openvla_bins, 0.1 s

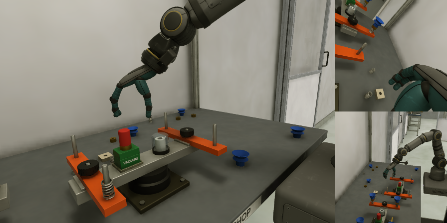R -84 3 458, 0 97 24, -99 -4 15, 64, tips 13 0 104, 18 78 105, 3 77 105. Base. Camera 247, -6 -97 -23

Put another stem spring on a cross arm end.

128 125 149 129 137 133 204 128 128 128 128 128 128 128 128 128 128 128 128
